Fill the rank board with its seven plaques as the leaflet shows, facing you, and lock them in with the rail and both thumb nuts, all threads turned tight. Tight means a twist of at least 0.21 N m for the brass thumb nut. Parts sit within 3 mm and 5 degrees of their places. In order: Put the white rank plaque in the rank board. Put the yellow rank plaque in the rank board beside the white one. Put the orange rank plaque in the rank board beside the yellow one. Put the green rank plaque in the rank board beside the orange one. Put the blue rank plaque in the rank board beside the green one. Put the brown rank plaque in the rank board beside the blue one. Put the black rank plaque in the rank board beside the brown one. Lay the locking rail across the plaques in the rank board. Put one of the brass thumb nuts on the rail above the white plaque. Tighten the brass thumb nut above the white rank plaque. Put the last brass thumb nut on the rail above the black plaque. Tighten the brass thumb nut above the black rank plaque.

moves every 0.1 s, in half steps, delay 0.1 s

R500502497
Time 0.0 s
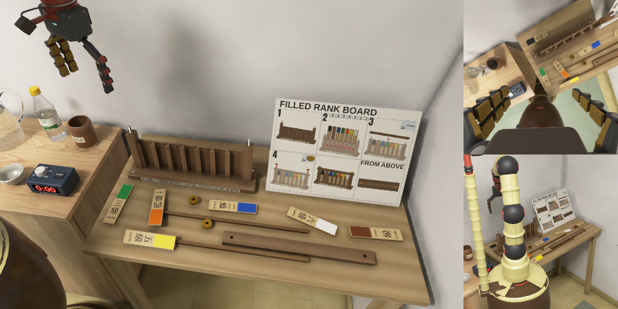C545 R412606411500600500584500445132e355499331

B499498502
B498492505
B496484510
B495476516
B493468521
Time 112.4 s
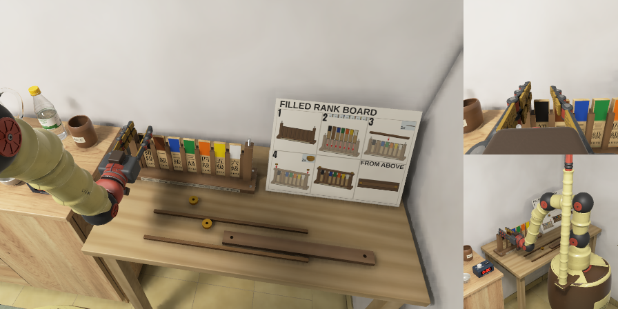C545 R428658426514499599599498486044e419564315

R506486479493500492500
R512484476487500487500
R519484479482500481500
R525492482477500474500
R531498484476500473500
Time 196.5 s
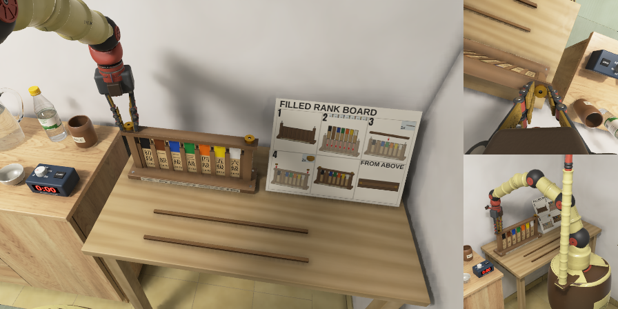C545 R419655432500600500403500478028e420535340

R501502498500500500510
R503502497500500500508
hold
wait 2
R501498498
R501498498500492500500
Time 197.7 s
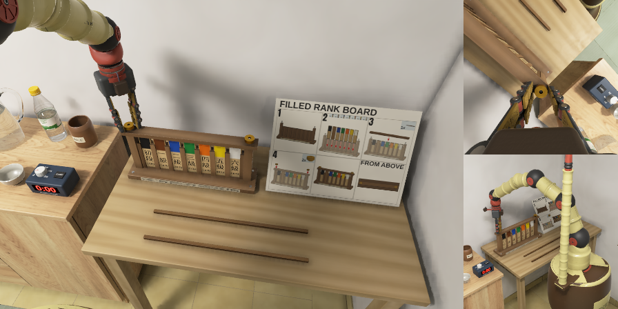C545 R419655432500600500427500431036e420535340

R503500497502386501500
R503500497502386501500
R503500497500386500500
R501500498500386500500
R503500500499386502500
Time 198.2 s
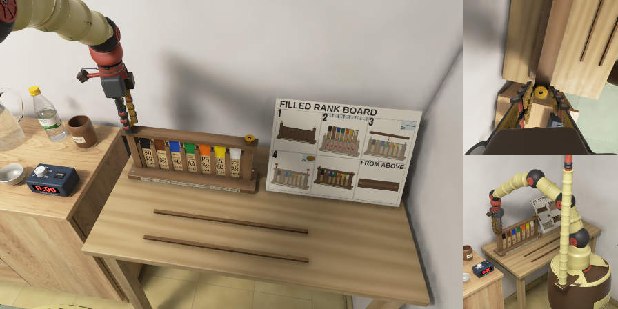C545 R419655432500600500523500403036e420535340

R503500500499386502500
R500502500500384500500
R500502500502384501500
R500502500502386501500
R500500500500386500500
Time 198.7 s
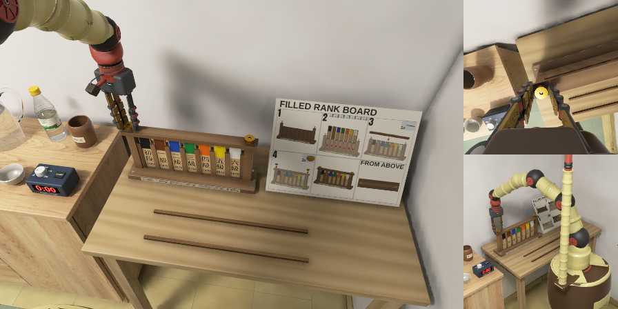C545 R419655432500600500596500472036e420535340

R498500499500386500500
R497500497500386500500
R498500496500386500500
R498500496500386500500
R498500496502386501500
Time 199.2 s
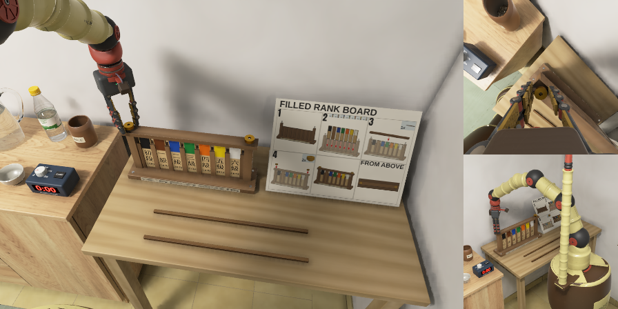C545 R418655432500600500573500569036e420536341

R498502493500384503500
R499500492500384500500
R501502493500386500500
R501500493502386501500
R503502493502386501500
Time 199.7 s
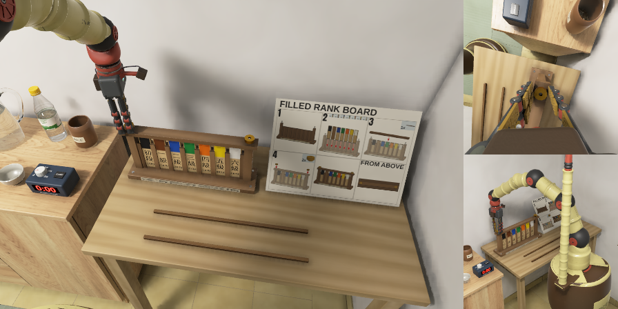C545 R417655431500600500477500597036e419535340

R506500492500386500500
R508500493500386500500
R507500495500392500482
R504500495500432500500
R501500498500474500500
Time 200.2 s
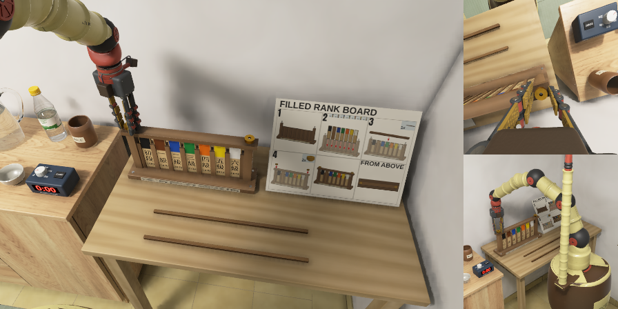C545 R418655430501600500405501530036e420534339

R501500498
hold
hold
hold
hold
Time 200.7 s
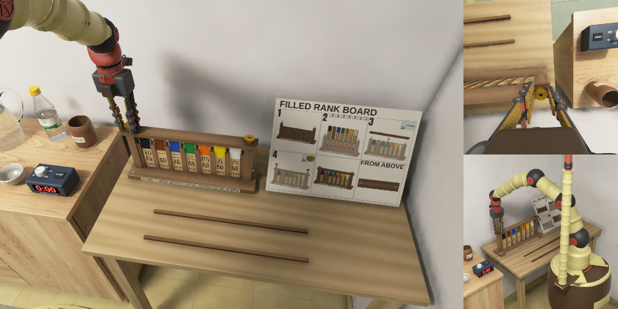C545 R418655430501600500402501519029e420534339

hold
hold
R501500498500508500500
R498500499500546500500
R497500500500588500500
R496500502500610500500
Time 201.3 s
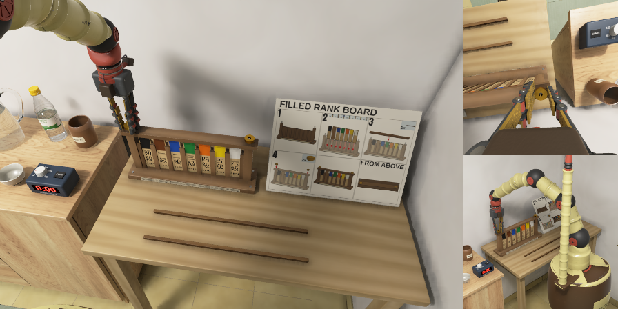C545 R418655430501600500405501532029e420534339

R496500502500614500500
R497500503500616500500
R497500503500616500500
R499500504500614500500
R501500506500614500500
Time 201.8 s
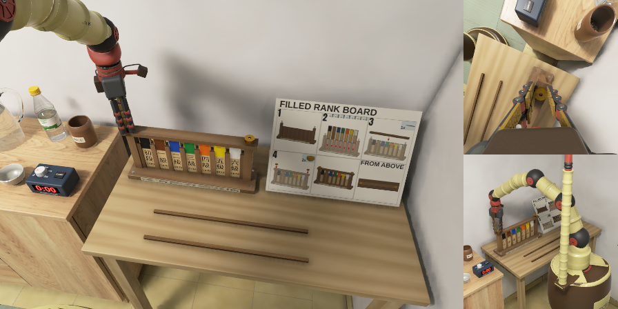C545 R417655431500600500479500598029e419535340

R502500504500614500500
R503500505498614499500
R505500504498614499500
R505500504500616500500
R506500502503616500500
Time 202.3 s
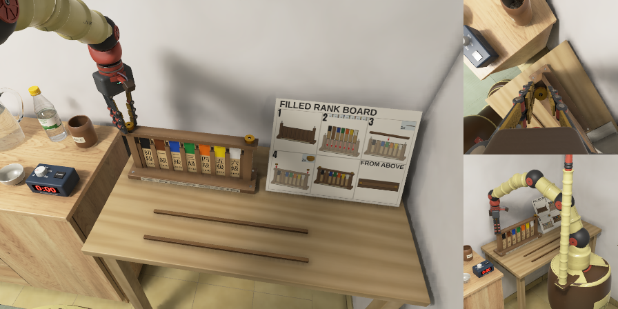C545 R418655433500600499574500568029e419536341

R506500502501614498500
R507500501501614498500
R507500501501614498500
R507500498501614498500
R507500498501616498500
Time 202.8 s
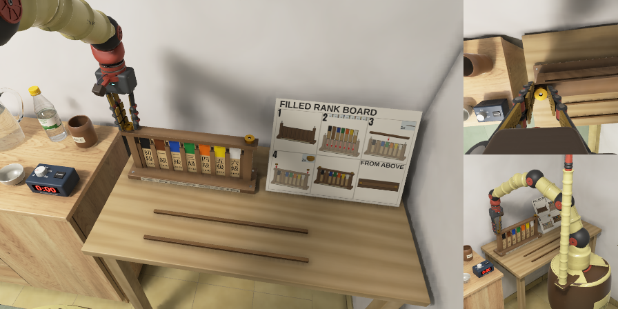C545 R419655433500600500595500470029e420536342

R507500495501616498500
R507500495501614498500
R505500494500614497500
R503500493498614499500
R502500494500616500500
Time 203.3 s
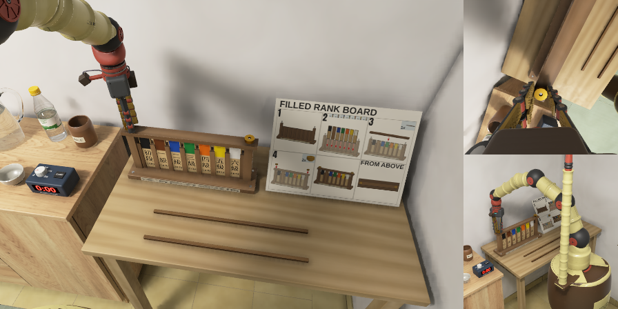C545 R420655432500600500522500402029e421535341

R501500493500616500500
R499500494498614499500
R499500494498614499500
R497500495500614500500
R497500495500608500500
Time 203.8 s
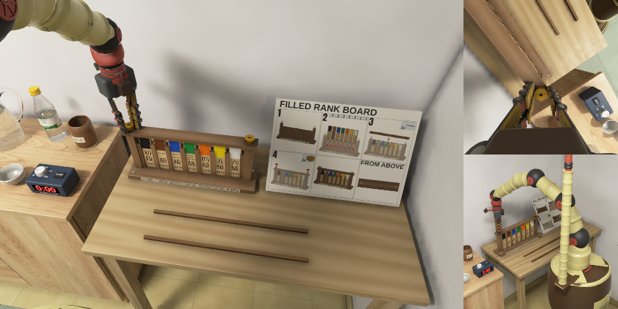C545 R420655431500600500427500432029e420534340

R498500496500568500500
R500500497500526500500
hold
hold
R501500498500500500510
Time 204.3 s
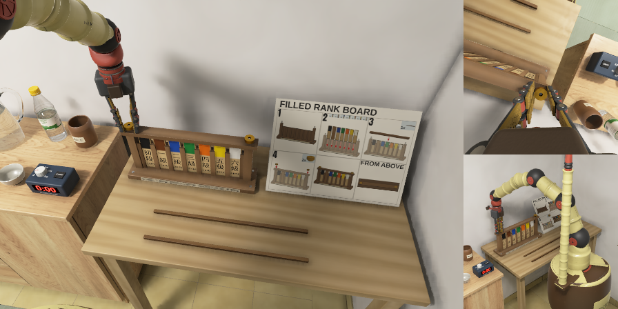C545 R419655430500600500403500477029e420534340

R501500498500500500507
Re499512494
hold
hold
hold
R503500497500492500500
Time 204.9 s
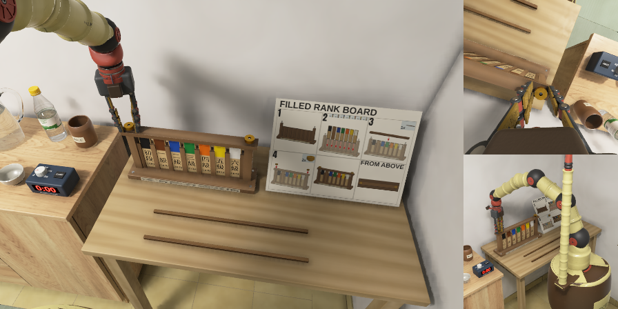C545 R419655430500600500403500477036e420535339

R504500498500456500500
R506500499500418500500
R506502499500398500500
R506500502502394501500
R505500504502394501500
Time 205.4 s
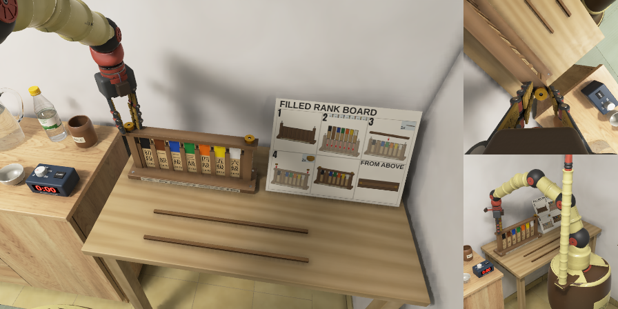C545 R420655431501600500432500427036e420535340

R503500503500394500500
R503500503500392500500
R502500504500392500500
R500500503502394501500
R499502502499394502500
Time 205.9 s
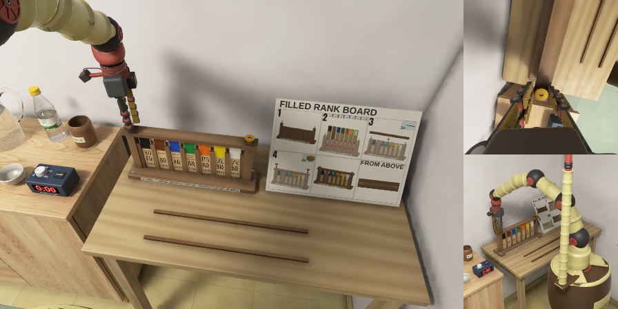C545 R420655432501600500523500403036e421535340

R499502502499394502500
R497502503500394500500
R497500500502394501500
R496500499502392501500
R497500497500392500500
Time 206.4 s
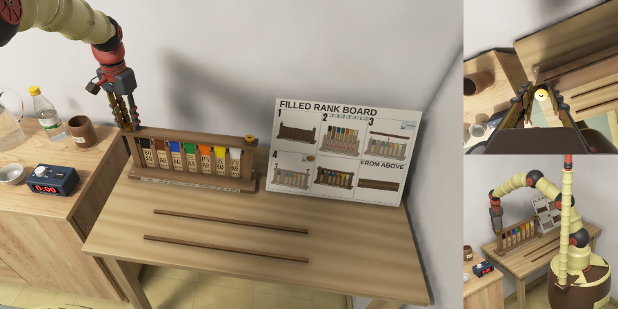C545 R419655433500600500593500464036e420536341

R496502499500394500500
R494500498500394500500
R495500496500394500500
R497500495502394501500
R498500493502394501500
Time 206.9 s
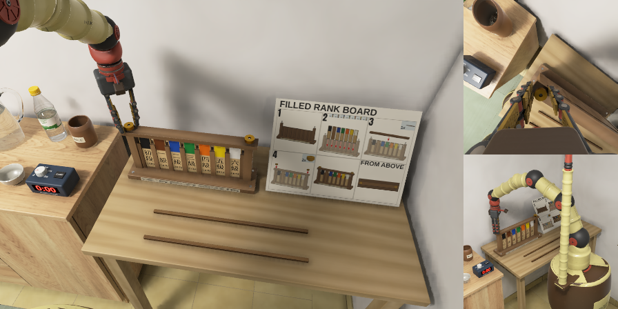C545 R418655433500600500582500557036e419536341

R499500492500392500500
R499500492500400500482
R499502494500436500500
hold
hold
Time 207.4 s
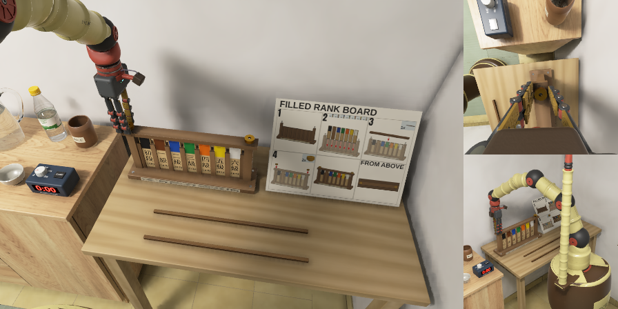C545 R417655432500600500519500598035e419535340

hold
hold
hold
hold
hold
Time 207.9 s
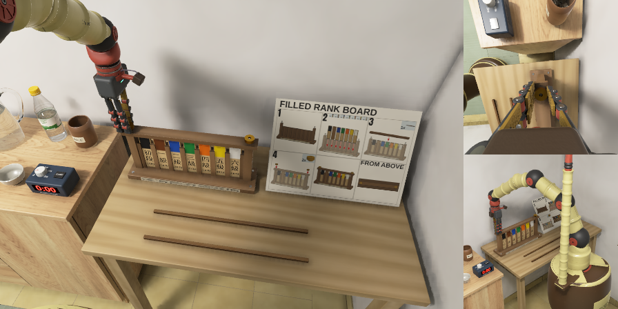C545 R417655432500600500519500598028e419536341

hold
R503500500500506500500
R503500503500542500500
R503500503500580500500
R505500504500600500500
R506500502500604500500
R506500502500604500500
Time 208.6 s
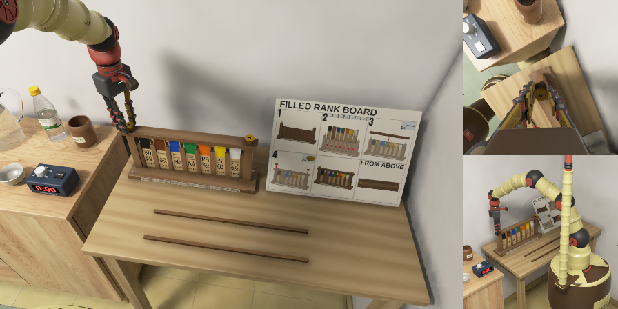C545 R417655433500600500562500578028e419536341

R507500501500604500500
R507500501500604500500
R507500498501604498500
R507500498501604498500
R505500497501604498500
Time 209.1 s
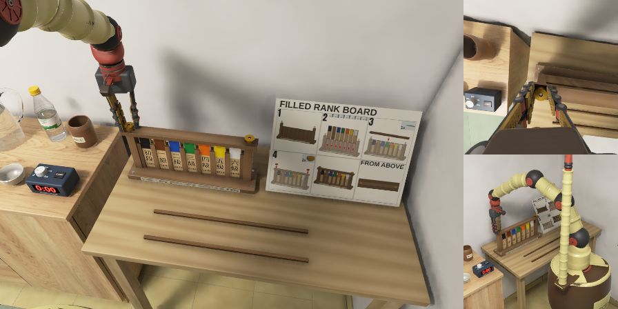C545 R419655433500600500600500495028e420536341

R507500495500604500500
R505500494500604500500
R505500494498604499500
R502500494498604499500
R502500494500604500500
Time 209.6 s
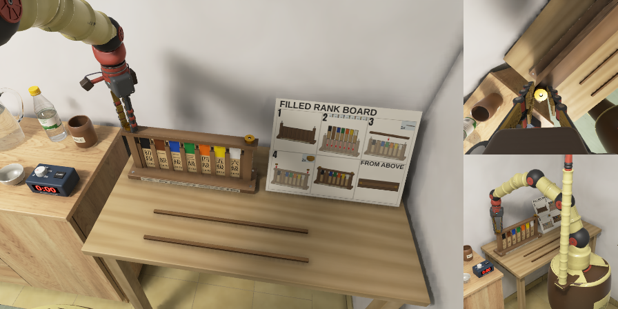C545 R420655433500600500554500416028e421536341

R501500493500604500500
R499500494500604500500
R499500494500596500500
R498500496500562500500
hold
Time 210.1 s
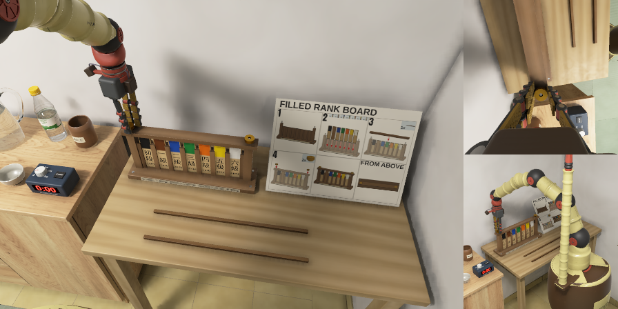C545 R420655431500600500465500406028e421535340

R498500499500506500500
hold
hold
R498500499500512500500
R498500499500522500500
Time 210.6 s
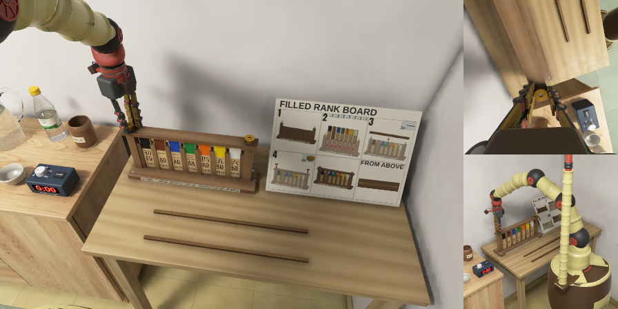C545 R420655431500600500455500411028e421535340

R497500500502518501500
R497500500502508501500
hold
hold
R496500502502502501515
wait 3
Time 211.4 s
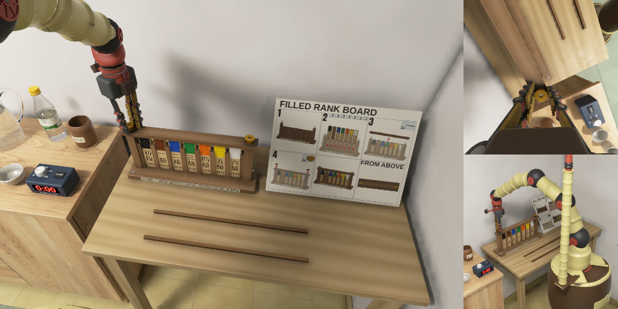C545 R421655430501600500447500415029e421535340

hold
hold
hold
hold
hold
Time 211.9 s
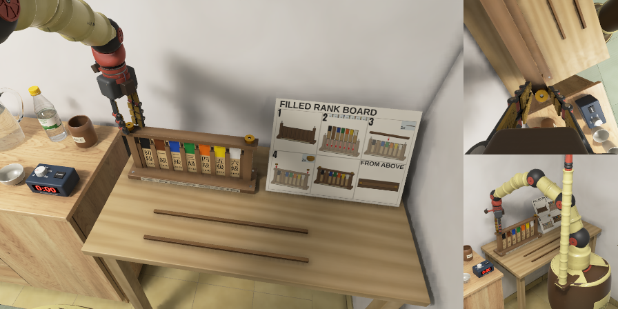C545 R420655431501600500446500416043e420535340

Re502514501
R503498497
R503490497
R503476493500500500526
R504460485
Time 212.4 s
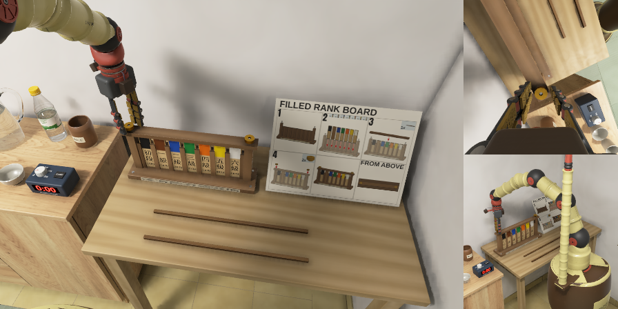C545 R420654431500600500446500416044e420535339

R507448472
R510442452
R514450434
R519460423
R520472418
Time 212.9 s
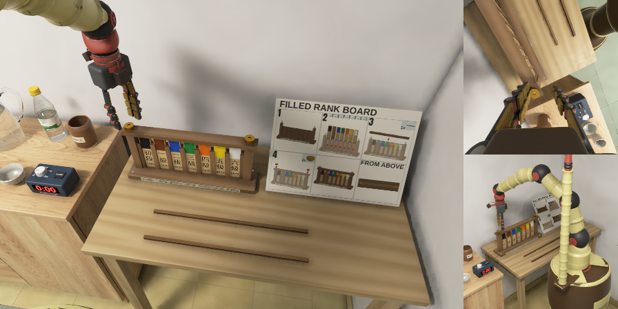C545 R422642422500600501446501416056e421525328

R518480417
R515488430
R512494450
R507498472
R503500487
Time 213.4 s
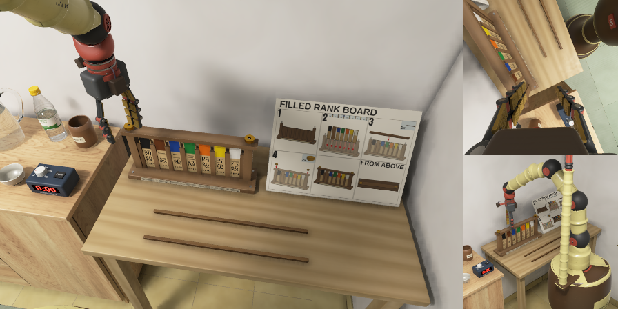C545 R426636404500600501446501416070e423516313

hold
hold
hold
hold
hold
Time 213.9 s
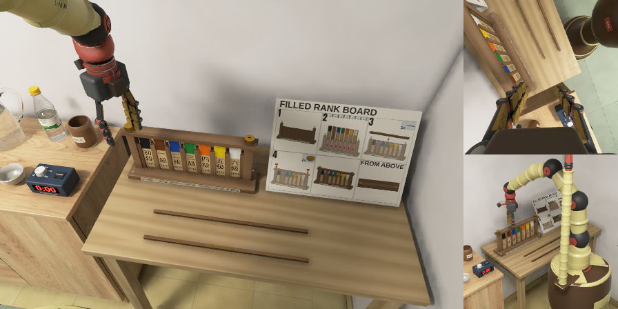C545 R426636402500600500446500416070e423515312

hold
hold
hold
hold
hold
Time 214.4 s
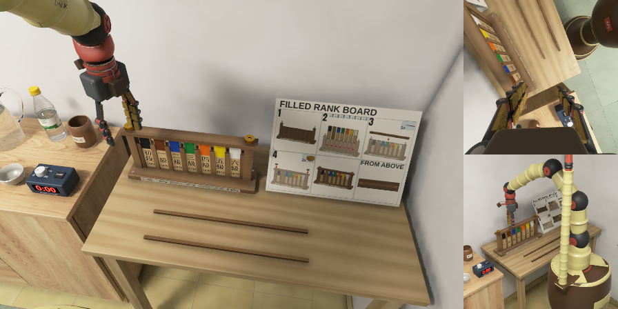C545 R426636402500600500446500416070e423515312

done
